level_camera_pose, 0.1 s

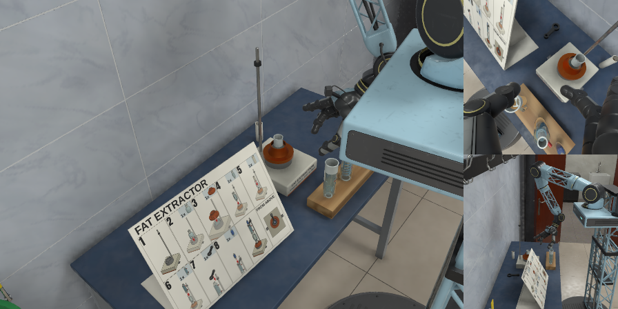R 202 816 1004, -59 81 -4, -8 -1 100, 71, tips 0 -48 176, 30 122 160, 0 46 178, -30 122 160. Camera 1033, -5 65 76, 100 7 0
R551704501441581496492499600071t500500500i500500500m500500500r500500500

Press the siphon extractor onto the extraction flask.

R557703494442581489480500598072t500499501i500503497r500503497
